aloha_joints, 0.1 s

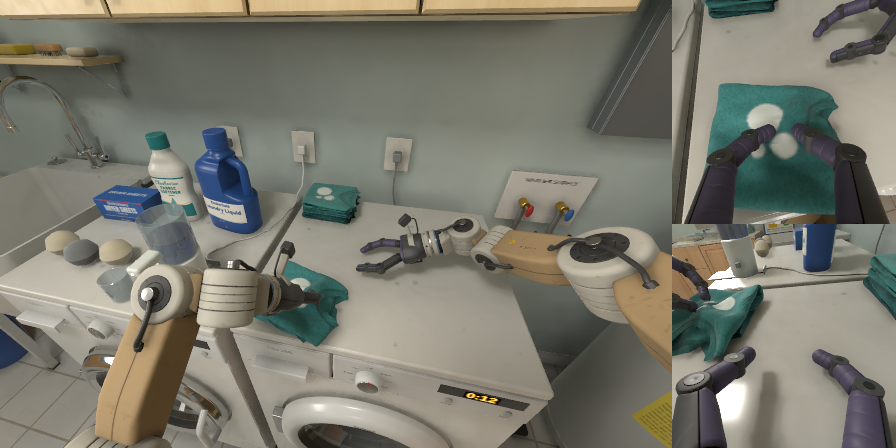R joints 81 27 -129 42 30 49 -163, 590 -158 30, 27 87 -41, 93 -35 -14, 60, tips 0 -38 146, 0 38 146. L joints 38 -11 -18 96 -84 -82 167, 491 -1 52, 60 -36 -71, -52 -85 0, 16, tips 0 17 146, 0 -16 147. Torso joints 455. Base. Head -9 36. Camera 113 -15 490, 80 -12 -59, -15 -99 0
[0.656, -0.197, -0.310, 1.680, -1.462, -1.423, 2.920, 0.13, 0.000, 0.017, 0.146, 0.000, -0.016, 0.147, 1.405, 0.465, -2.257, 0.730, 0.517, 0.857, -2.849, 0.48, 0.000, -0.038, 0.146, 0.000, 0.038, 0.146, 0.455, 0.000, 0.000, 0.000, -0.151, 0.620]

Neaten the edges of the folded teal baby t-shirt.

[0.657, -0.189, -0.320, 1.676, -1.448, -1.417, 2.917, 0.13, 0.000, 0.017, 0.146, 0.000, -0.016, 0.147, 1.406, 0.465, -2.258, 0.730, 0.517, 0.857, -2.849, 0.48, 0.000, -0.038, 0.146, 0.000, 0.039, 0.146, 0.455, 0.000, 0.000, 0.001, -0.151, 0.620]
